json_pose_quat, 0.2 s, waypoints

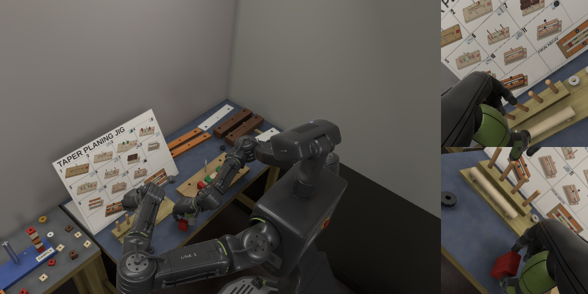R 377 153 49, 0 0 -100, 97 25 0, 23, tips 15 20 124, 15 73 125, 6 44 74, -10 40 66, -21 39 60. L 483 270 138, 0 0 -100, -100 0 0, 27, tips 15 -17 124, 15 -76 126, 7 -44 74, -10 -40 66, -22 -39 60. Base. Camera -189 710 1204, 44 -58 -68, -75 -65 7
{"right": {"position": [0.377, 0.153, 0.049], "rotation": [0.002, 0.611, 0.792, 0.000], "gripper": 0.023, "thumb": [0.015, 0.020, 0.124], "index": [0.015, 0.073, 0.125], "middle": [0.006, 0.044, 0.074], "ring": [-0.010, 0.040, 0.066], "little": [-0.021, 0.039, 0.060]}, "left": {"position": [0.483, 0.270, 0.138], "rotation": [0.001, 0.709, -0.705, 0.001], "gripper": 0.027, "thumb": [0.015, -0.017, 0.124], "index": [0.015, -0.076, 0.126], "middle": [0.007, -0.044, 0.074], "ring": [-0.010, -0.040, 0.066], "little": [-0.022, -0.039, 0.060]}, "base": [0.000, 0.000, 0.000]}

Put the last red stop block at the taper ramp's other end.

{"right": {"position": [0.376, 0.152, 0.049], "gripper": 0.015, "thumb": [0.015, 0.026, 0.124], "index": [0.015, 0.069, 0.125], "middle": [0.006, 0.043, 0.073]}, "left": {"rotation": [-0.005, 0.706, -0.708, 0.003], "gripper": 0.028, "little": [-0.021, -0.039, 0.059]}}
